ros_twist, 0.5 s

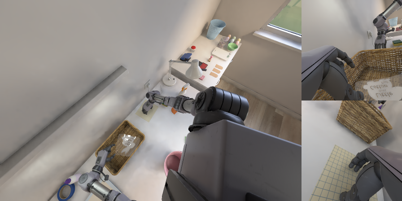R 329 -369 768, 0 0 -100, 39 92 0, 60, tips 15 9 125, 24 84 126, 5 84 126, -14 84 122, -35 81 111. L 442 65 900, -17 -50 -85, -43 81 -39, 39, tips 15 -9 124, 24 -83 126, 5 -44 74, -11 -40 66, -27 -37 60. Base. Camera 182 -57 1759, 15 -39 -91, -93 -36 0

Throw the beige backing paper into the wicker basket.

right_twist: {linear: {x: 0.002, y: 0.000, z: -0.008}, angular: {x: 0.00, y: 0.00, z: 0.00}}
right_gripper: {position: 0.060}
right_thumb: {thumb_x: 0.000, thumb_y: 0.000, thumb_z: 0.000}
right_index: {index_x: 0.000, index_y: 0.000, index_z: 0.000}
right_middle: {middle_x: 0.000, middle_y: 0.000, middle_z: 0.000}
right_ring: {ring_x: 0.000, ring_y: 0.000, ring_z: 0.000}
right_little: {little_x: 0.000, little_y: 0.000, little_z: 0.000}
left_twist: {linear: {x: 0.000, y: 0.000, z: 0.000}, angular: {x: 0.00, y: 0.00, z: 0.00}}
left_gripper: {position: 0.039}
left_thumb: {thumb_x: 0.000, thumb_y: 0.000, thumb_z: 0.000}
left_index: {index_x: 0.000, index_y: 0.000, index_z: 0.000}
left_middle: {middle_x: 0.000, middle_y: 0.000, middle_z: 0.000}
left_ring: {ring_x: 0.000, ring_y: 0.000, ring_z: 0.000}
left_little: {little_x: 0.000, little_y: 0.000, little_z: 0.000}
cmd_vel: {linear: {x: 0.000, y: 0.000}, angular: {z: 0.000}}
